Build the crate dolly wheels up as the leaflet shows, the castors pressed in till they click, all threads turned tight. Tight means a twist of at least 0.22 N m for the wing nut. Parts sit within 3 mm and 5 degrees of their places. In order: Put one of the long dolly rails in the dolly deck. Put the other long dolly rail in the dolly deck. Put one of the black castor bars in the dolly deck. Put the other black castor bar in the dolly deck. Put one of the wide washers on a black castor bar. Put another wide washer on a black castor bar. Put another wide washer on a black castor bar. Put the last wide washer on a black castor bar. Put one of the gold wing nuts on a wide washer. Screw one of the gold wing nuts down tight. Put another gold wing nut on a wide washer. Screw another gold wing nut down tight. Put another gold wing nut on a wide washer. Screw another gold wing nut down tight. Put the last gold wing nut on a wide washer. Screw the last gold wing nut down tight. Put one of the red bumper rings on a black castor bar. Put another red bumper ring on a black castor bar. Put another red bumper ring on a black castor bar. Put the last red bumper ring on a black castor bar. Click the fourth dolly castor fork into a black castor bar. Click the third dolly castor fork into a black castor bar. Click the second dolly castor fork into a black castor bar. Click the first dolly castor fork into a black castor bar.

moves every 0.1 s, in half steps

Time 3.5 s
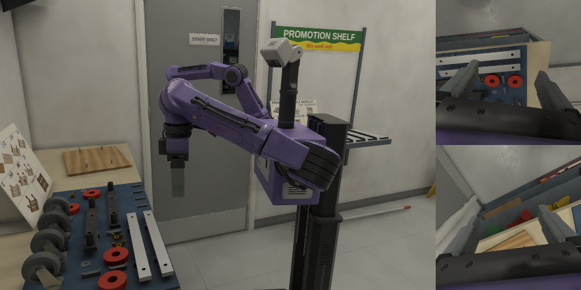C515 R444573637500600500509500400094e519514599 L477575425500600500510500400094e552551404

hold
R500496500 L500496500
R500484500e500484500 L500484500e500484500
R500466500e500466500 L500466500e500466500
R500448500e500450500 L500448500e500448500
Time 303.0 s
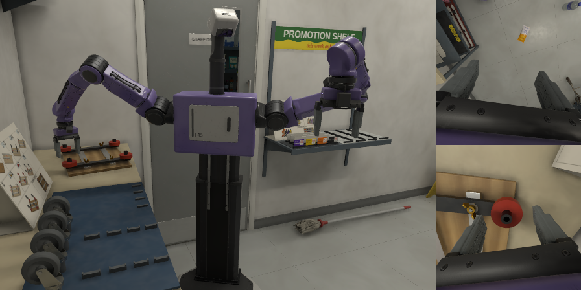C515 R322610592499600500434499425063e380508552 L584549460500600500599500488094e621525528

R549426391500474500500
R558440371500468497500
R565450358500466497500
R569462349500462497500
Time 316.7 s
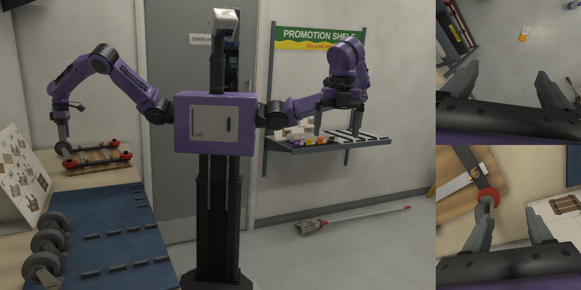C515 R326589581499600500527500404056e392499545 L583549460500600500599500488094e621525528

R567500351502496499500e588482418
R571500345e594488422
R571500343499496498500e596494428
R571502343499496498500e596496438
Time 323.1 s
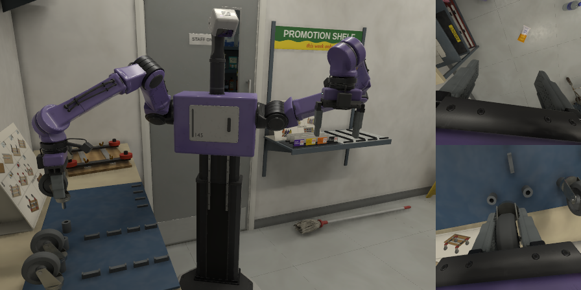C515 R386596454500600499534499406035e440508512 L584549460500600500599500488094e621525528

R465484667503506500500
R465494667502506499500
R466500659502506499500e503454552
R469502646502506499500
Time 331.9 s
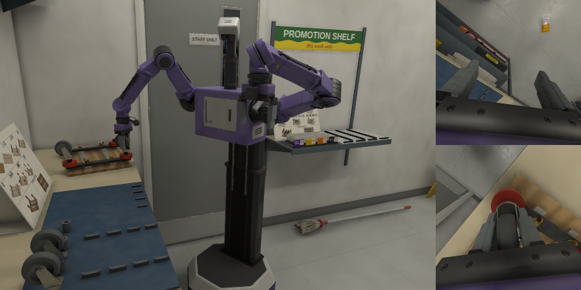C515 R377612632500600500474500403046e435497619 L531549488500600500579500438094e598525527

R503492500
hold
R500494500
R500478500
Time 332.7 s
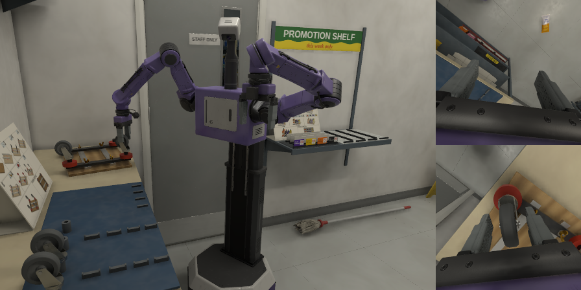C515 R378600632500600500474500403056e443493620 L531549488500600500579500438094e598525527

R482380468e552482504
R471402449e530494496
R458434423e500508487
R445464397499502498500e474522477
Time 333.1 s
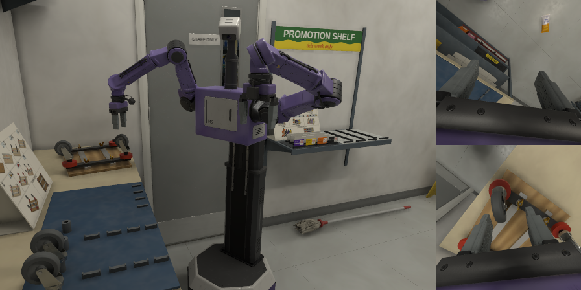C515 R374583625500600500474500403056e449491620 L531549488500600500579500438094e598525527

R434486376e454534468
R427496361e440546464
R422500352
R421502348498502501500
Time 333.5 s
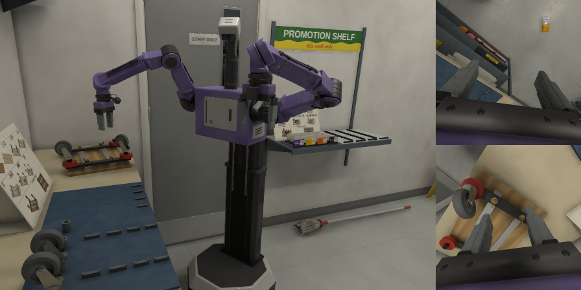C515 R363581604501600500473501404056e441497615 L531549488500600500579500438094e598525527

R426508357
R434518371498502501500
R447536396
R461558423
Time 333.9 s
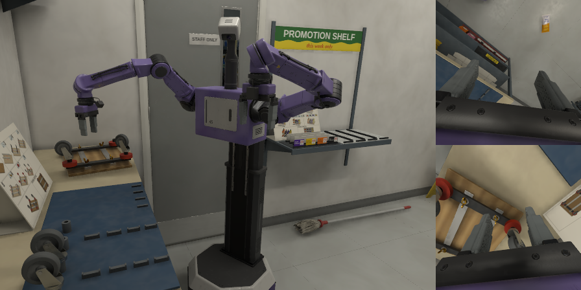C515 R352583583501600501472501404056e428508611 L531549488500600500579500438094e598525527

R474568452
R486566473
R493548488e492530486
R497528497
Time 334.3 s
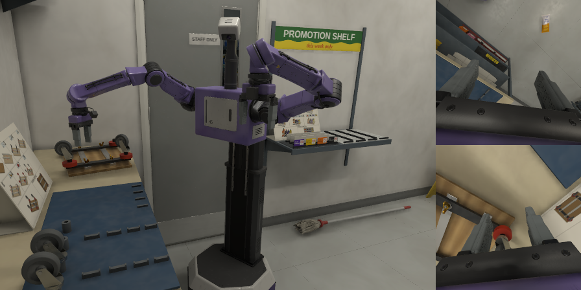C515 R349593577501600500472500404056e423516609 L531549488500600500579500438094e598525527

hold
hold
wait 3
R499500498
hold
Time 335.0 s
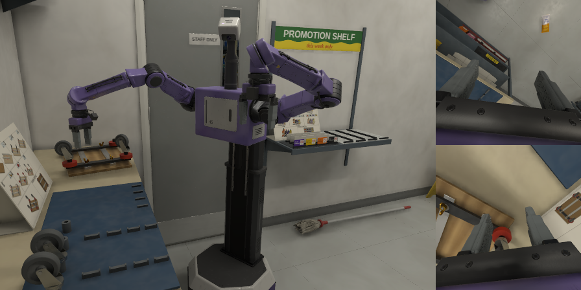C515 R349594577500600500472500404056e424517608 L531549488500600500579500438094e598525527

hold
hold
B501500501
B505500507
B514500518
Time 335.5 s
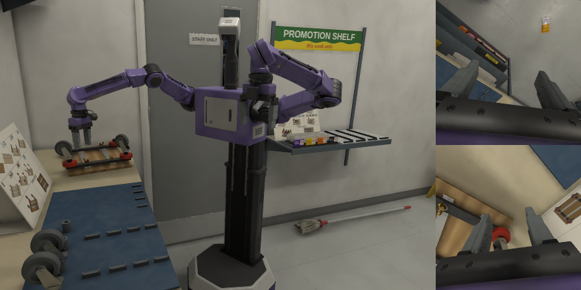C515 R349594575500600500473500404056e423517606 L532549488500600500579500439094e599525527

R500502497 B524501529
R500504490 L501504492 B534501537
R500504490 B542501544
L499502496 B550501554
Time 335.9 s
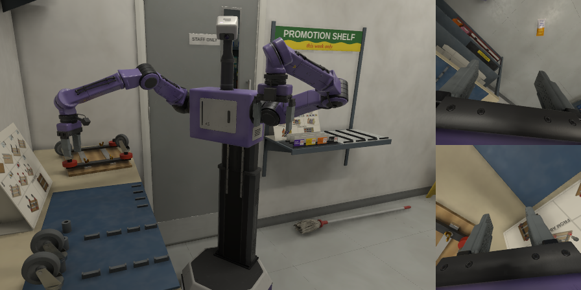C515 R351594542500600500486500401056e420518583 L544549479500600500586500450094e605525527

B555502564
R502500496 B558503572
L506502498 B559503576
B560503575
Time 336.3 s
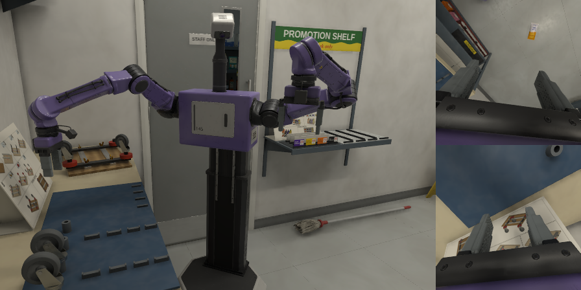C515 R361595488500600500507500400056e421518543 L563549467500600500595500469094e613525527

R503498500 B558503574
B554502571
B548502564
B542501556
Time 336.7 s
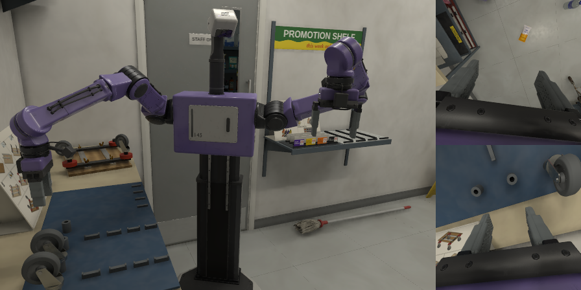C515 R382595438500600500527500404056e429518505 L584549459500600501599500489094e621526528

L501498504 B534501546
R498498504 B524500533
R497498505 L497498503 B514500520
R493498508
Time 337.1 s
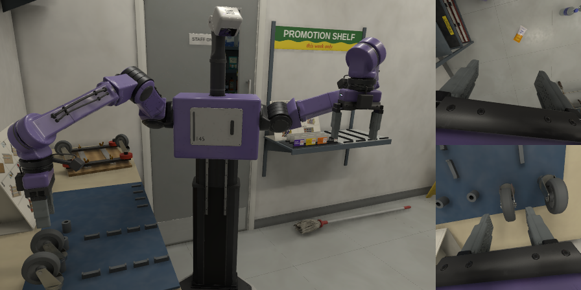C515 R396595416500600500536500407056e436518487 L595549456500600501600500499094e624525529

R492496509 L494496505
hold
hold
hold
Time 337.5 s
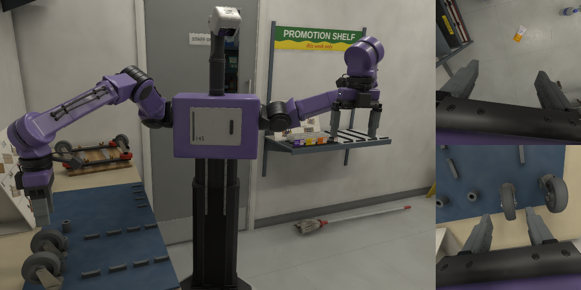C515 R395594417500600500536500407056e436517487 L595549458500600500600500499094e624525529

hold
hold
hold
hold
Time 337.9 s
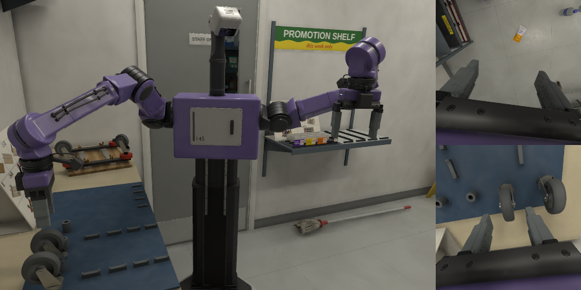C515 R396595416500600500537500407056e436517487 L595549457500600500600500499094e624525529

hold
hold
R509502505
R516504510
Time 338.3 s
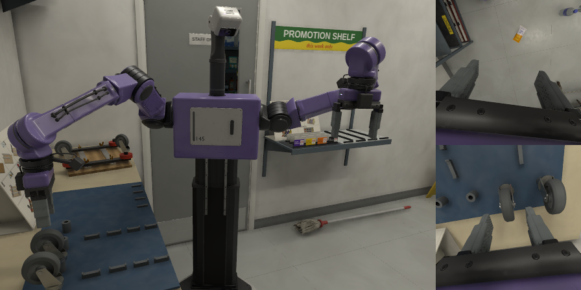C515 R396595416500600500537500407056e436517487 L595549457500600500600500499094e624525529

R517514512
R511520507
R505520503
R500514500
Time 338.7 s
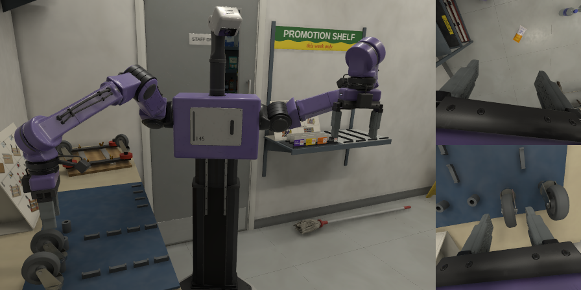C515 R398597418500600500537500407056e439517487 L595549457500600500600500499094e624525529

hold
hold
hold
hold
